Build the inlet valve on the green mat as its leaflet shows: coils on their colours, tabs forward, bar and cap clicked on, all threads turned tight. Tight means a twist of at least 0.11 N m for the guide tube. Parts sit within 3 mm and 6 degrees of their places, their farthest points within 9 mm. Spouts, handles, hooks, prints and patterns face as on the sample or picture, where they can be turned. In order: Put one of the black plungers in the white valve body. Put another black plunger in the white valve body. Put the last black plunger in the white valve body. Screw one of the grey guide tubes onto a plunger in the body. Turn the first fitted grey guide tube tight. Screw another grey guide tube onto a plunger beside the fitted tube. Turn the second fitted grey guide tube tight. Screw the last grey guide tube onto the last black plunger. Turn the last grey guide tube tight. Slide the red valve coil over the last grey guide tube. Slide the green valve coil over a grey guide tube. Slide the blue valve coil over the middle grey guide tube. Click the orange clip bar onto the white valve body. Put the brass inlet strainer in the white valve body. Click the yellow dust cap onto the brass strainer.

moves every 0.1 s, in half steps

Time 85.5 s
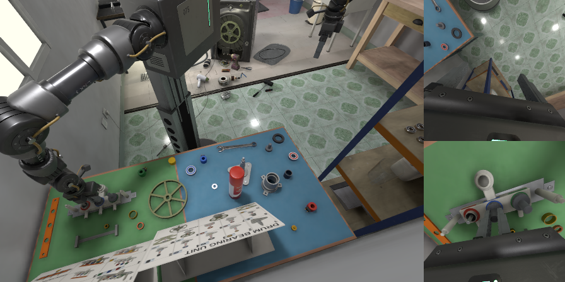C554 R361700321500600500599500512014e386572318 L612620454500600500551500586110e590534509

R502500501500530500500
R502500501500518500500
hold
hold
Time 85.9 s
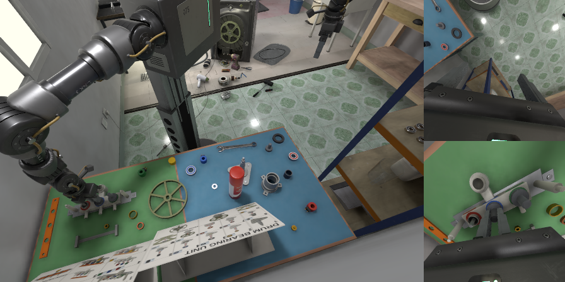C554 R361700321500600500600500499014e386572318 L612620454500600500551500586110e590534509

R502500501498502499510
R502500501498502499509
hold
hold
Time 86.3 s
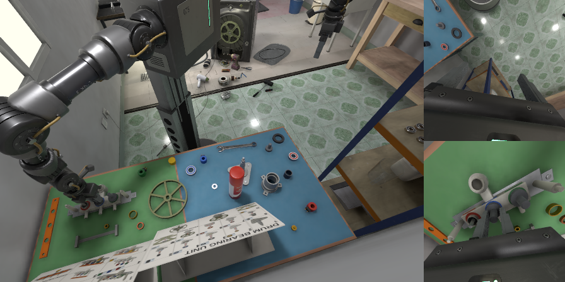C554 R361700321500600499600500498023e386573318 L612620454500600500551500586110e590534509

R498498499
R498492499
R500480500
R502466501500498500500
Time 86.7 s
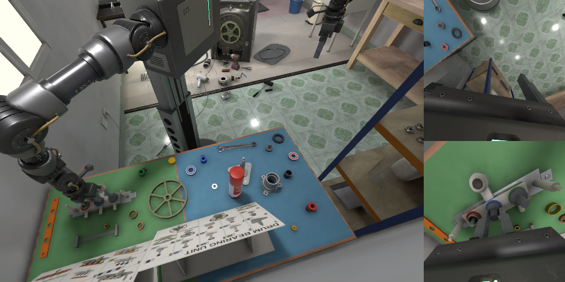C554 R361698321500600499600500498023e386571318 L612620454500600500551500586110e590534509

R505454503500494500500
R522452510500480500500
R542458516502466501510
R562468520502450501500
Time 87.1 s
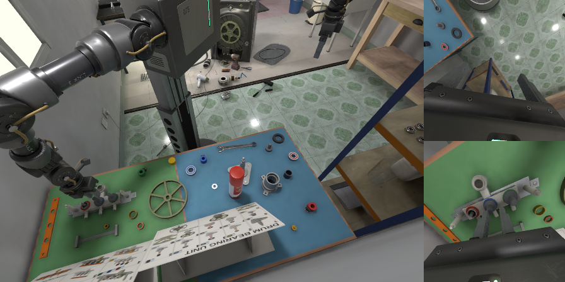C554 R365689323500600500599500511023e386560318 L612620454500600500551500586110e590534509

R575476525501440498500
R587480529501434498500
R590484530500432500500
R592486531500432500500
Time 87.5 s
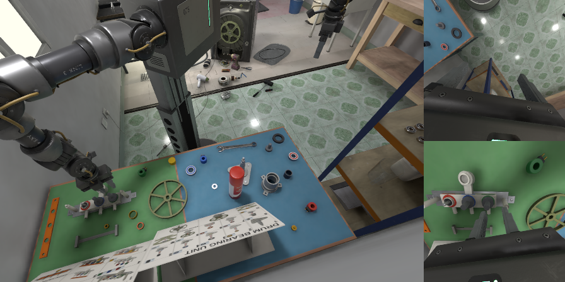C554 R382685328500600500584500554033e388553318 L612620454500600500551500586110e590534509

R592490531500434500500
R595492531500434500500
R595494531500434500500
R598494532501434498500
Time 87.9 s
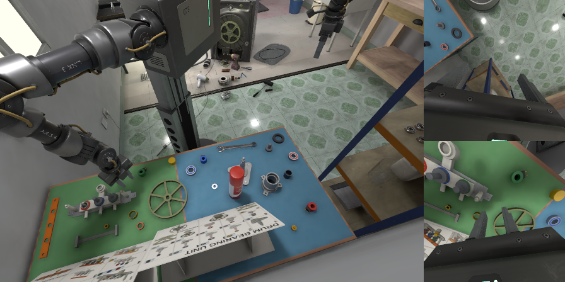C554 R402683334500600499549501587033e389553317 L612620454500600500551500586110e590534509

R597496531500438500500
R600498533502438501500
R602498534502440501500
R602498534500440500500
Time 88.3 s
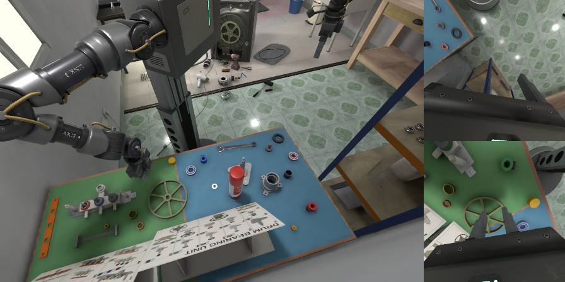C554 R423682341500600500506500600033e390564315 L612620454500600500551500586110e590534509

R602500534500442500500
R604502535500444500500
R602502534500446500500
R595502531499452502500e599624490
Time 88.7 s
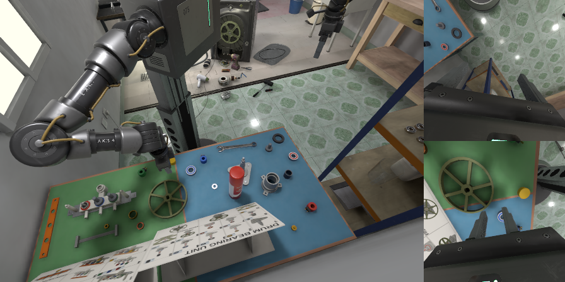C554 R444682349501600501466500594033e398590313 L612620454500600500551500586110e590534509

R587504529499460502500e618590488
R585504528499464502500e630550481
R586504530499464502500e645524480
R590502528499464502500e649504485
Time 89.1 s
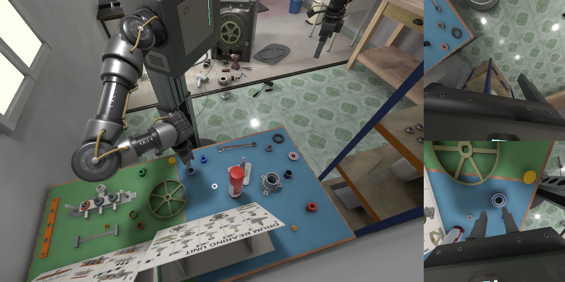C554 R463683355501600500441500581033e425602310 L612620454500600500551500586110e590534509

R601502532499466502500e658496494
R613504538500466500500e666484508
R623506541500470500500e671470519
R625506542500474500500e664454529
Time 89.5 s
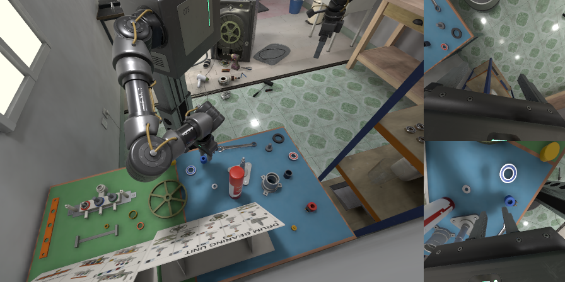C554 R486684362500600500424500565033e459599311 L612620454500600501551499586110e590534509

R625508542500482500500e655444540
R626508540e635456552
R626510540500498500500e610480557
R627512543e595500565
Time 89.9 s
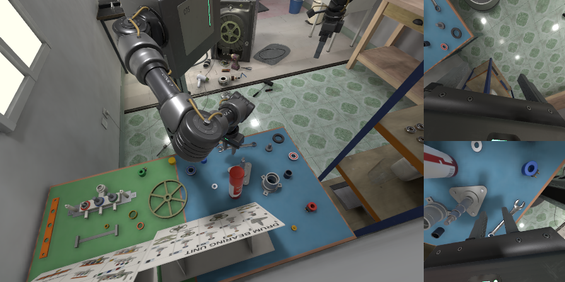C554 R512686370499600500419500558033e488591321 L612620454500600500551500586110e590534509

R627514543e586506569
R627514543
R625516542
R623520541
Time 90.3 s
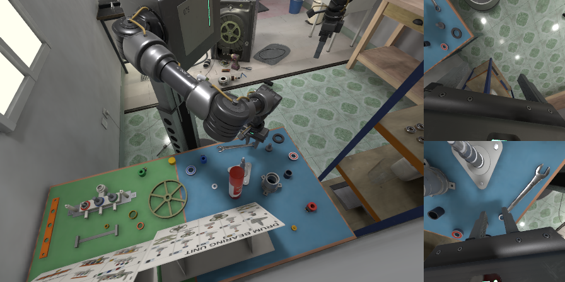C554 R539689379499600500419499558033e505593337 L612620454500600500551500586110e590534509

R612522537
R597524531
R567526523
R543528514
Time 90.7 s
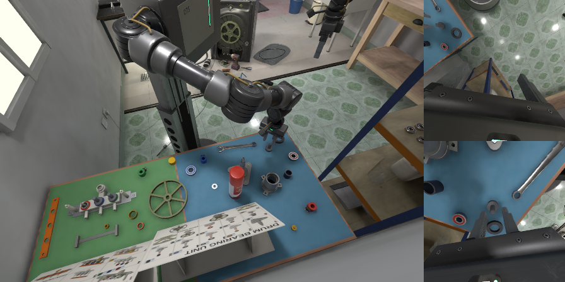C554 R559694386499600500419499558033e516596355 L612620454500600500551500586110e590534509

R520522506
R507512499
R499506497
hold
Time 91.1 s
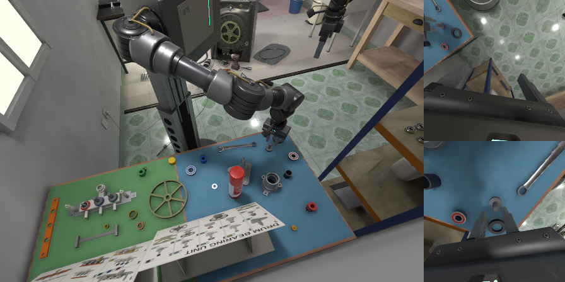C554 R562697387500600500419500558033e517598358 L612620454500600500551500586110e590534509

hold
hold
R500508500
R497518501
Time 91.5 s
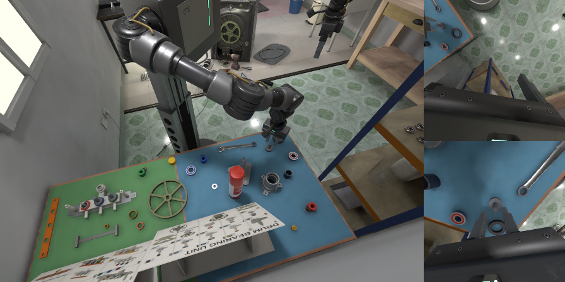C554 R562698387500600500419500558033e517598358 L612620454500600500551500586110e590534509

R496534500
R497542501
R497538501
R499524502501498498467
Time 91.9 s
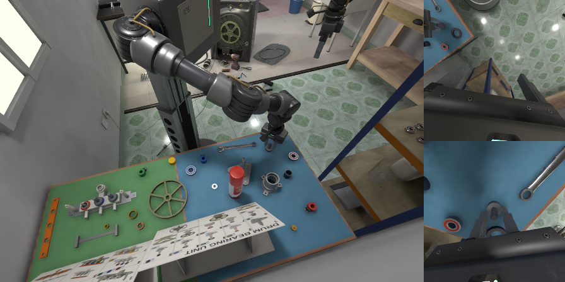C554 R561706387500600500418500558033e517603361 L612620454500600500551500586110e590534509

R500514500
hold
hold
hold
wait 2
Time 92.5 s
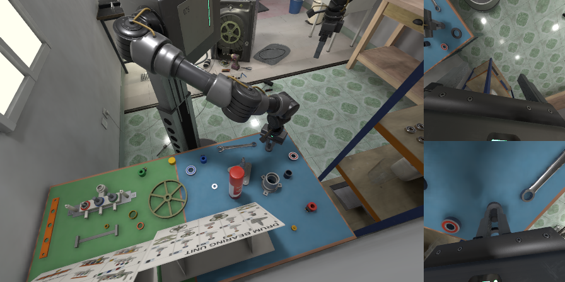C554 R561707387500600500418500557014e516604362 L612620454500600500551500586110e590534509

hold
R501492498
R501482498
R500462500
R496450500
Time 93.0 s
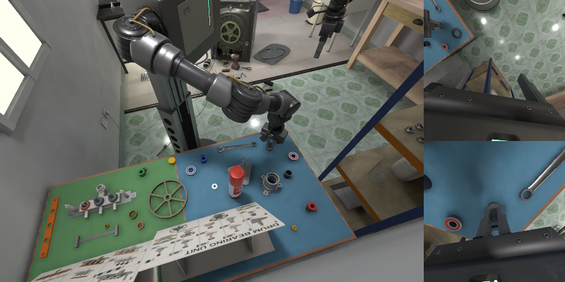C554 R561703387500600500418500557014e516602360 L612620454500600500551500586110e590534509

R480444496
R459450487
R431460476
R405470469
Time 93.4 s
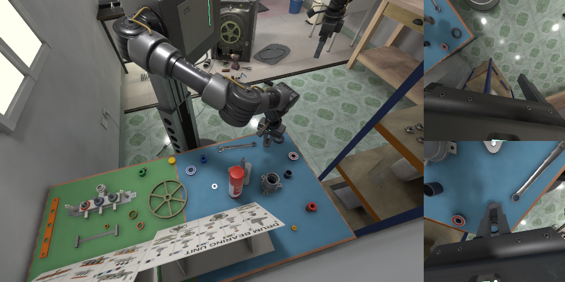C554 R553693384501600500418501557014e512596348 L612620454500600500551500586110e590534509

R386474464
R379476460e432486416
R374478460499496502500
R374482460499490502500
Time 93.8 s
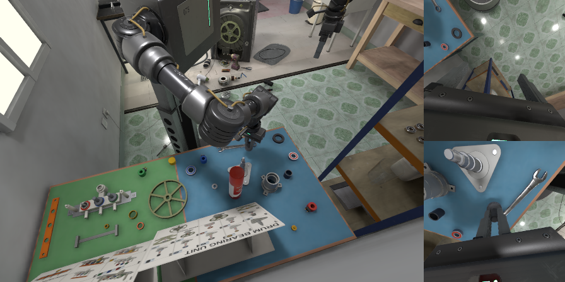C554 R529688376501600500418501557014e498594331 L612620454500600500551500586110e590534509

R378484461501480503500
R380486461501466503500
R384488463499456502500
R391490466500450500500
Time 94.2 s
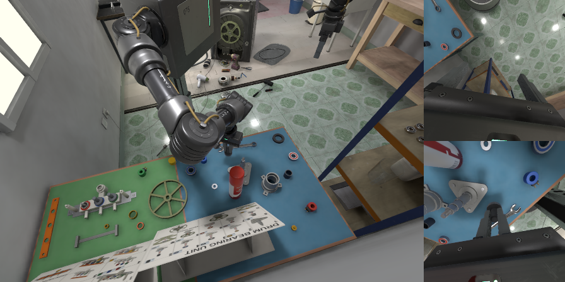C554 R504684368501600500407501537014e481592318 L612620454500600500551500586110e590534509

R395490466499444502500e417488455
R399490468499440502500e414486458
R403490469499438502500
R403492469500436500500
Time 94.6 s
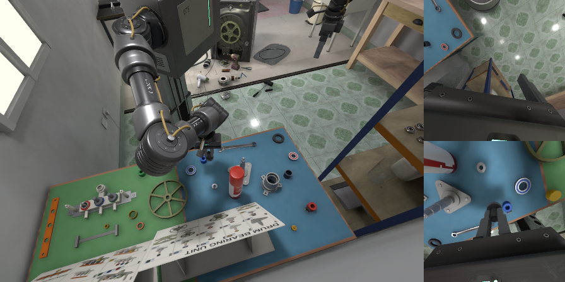C554 R483682362500600500400500496014e462590309 L612620454500600500551500586110e590534509

R405492469500434500500
R405492469500434500500
R405492469499432502500
R409492471499432502500
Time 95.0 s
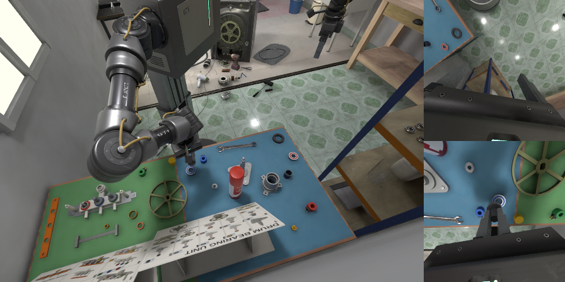C554 R463681355500600500413500451014e437588305 L612620454500600500551500586110e590534509

R410492472500432500500
R410492470500432500500
R407494470500432500500
R407494470500432500500
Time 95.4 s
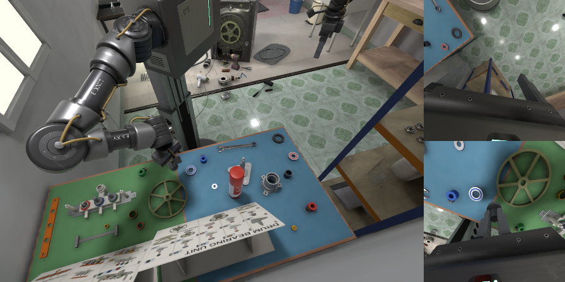C554 R444679349500600500446500416014e407581309 L612620454500600500551500586110e590534509

R407494470500430500500
R408494469500432500500
R407494470500432500500e387440571
R403494469500434500500
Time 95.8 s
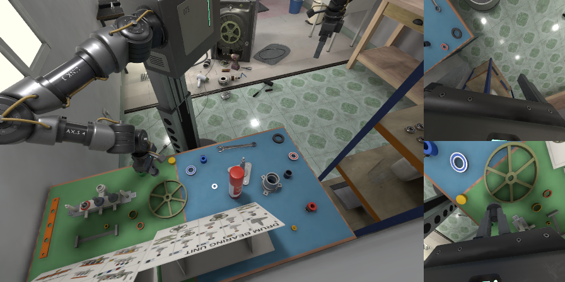C554 R425678342500600500492500400014e381568321 L612620454500600500551500586110e590534509

R403494469501436498500
R397494467500438500500
R395496466500442500500
R392498465500448500500e447464569
